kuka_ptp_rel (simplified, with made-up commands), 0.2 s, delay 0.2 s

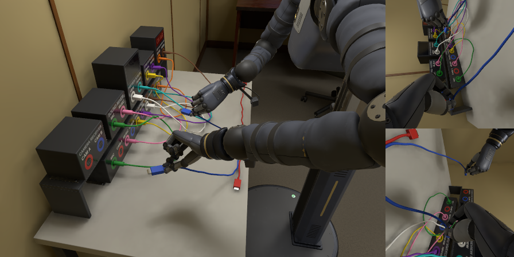R joints 19 20 -74 116 -23 -61 -5, 409 54 129, 74 -16 -66, 26 96 5, 0, tips 14 39 125, 16 55 126, 7 45 63, -10 43 56, -22 42 51. L joints -8 87 -42 126 -42 -27 52, 423 346 159, 67 33 -66, -48 88 -5, 0, tips 14 -38 125, 16 -55 126, 6 -44 67, -10 -42 60, -21 -40 54. Torso joints 800. Base. Camera 266 829 673, 15 -78 -61, -98 -18 0

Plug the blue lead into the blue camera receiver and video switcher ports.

R: PTP_REL {A1 3.44, A2 -1.81, A3 -1.27, A4 -6.50, A5 4.40, A6 7.29, A7 -2.17}
L: PTP_REL {A1 -3.76, A2 -2.18, A3 8.10, A4 -3.75, A5 -11.96, A6 10.46, A7 8.81}
